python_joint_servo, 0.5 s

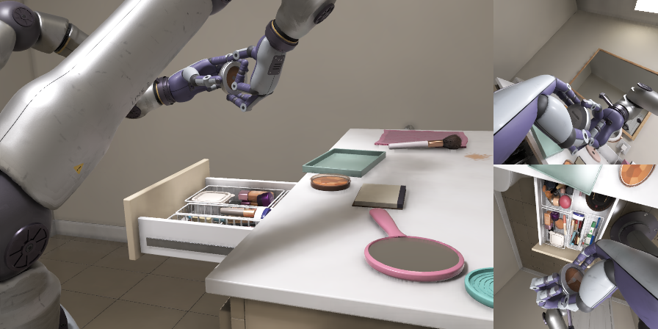R joints -13 46 48 28 78 104, 620 -5 376, 7 99 -8, -3 -8 -100, 62, tips 17 13 137, 26 92 138, 6 92 138, -11 28 71. L joints 2 46 78 101 64 -62, 618 9 387, -9 -100 -1, -93 9 -35, 58, tips 18 -13 137, 25 -84 138, 5 -91 137, -11 -29 78. Camera -147 -676 427, 74 63 -23, 64 -77 -4
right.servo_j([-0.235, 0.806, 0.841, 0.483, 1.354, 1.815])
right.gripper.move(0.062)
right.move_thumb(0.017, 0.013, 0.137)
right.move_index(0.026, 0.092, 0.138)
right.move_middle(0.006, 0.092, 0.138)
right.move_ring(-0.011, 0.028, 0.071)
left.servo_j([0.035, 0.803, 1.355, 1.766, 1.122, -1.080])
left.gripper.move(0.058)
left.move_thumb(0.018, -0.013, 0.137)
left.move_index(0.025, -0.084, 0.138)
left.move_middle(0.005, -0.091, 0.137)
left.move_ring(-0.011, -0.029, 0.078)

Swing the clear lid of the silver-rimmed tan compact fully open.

right.servo_j([-0.233, 0.804, 0.837, 0.483, 1.361, 1.816])
right.gripper.move(0.047)
right.move_thumb(0.020, 0.053, 0.127)
right.move_index(0.024, 0.070, 0.135)
right.move_middle(0.005, 0.069, 0.132)
left.servo_j([0.041, 0.807, 1.356, 1.765, 1.126, -1.084])
left.gripper.move(0.043)
left.move_thumb(0.019, -0.052, 0.127)
left.move_index(0.024, -0.063, 0.133)
left.move_middle(0.005, -0.069, 0.132)
left.move_ring(-0.011, -0.028, 0.072)
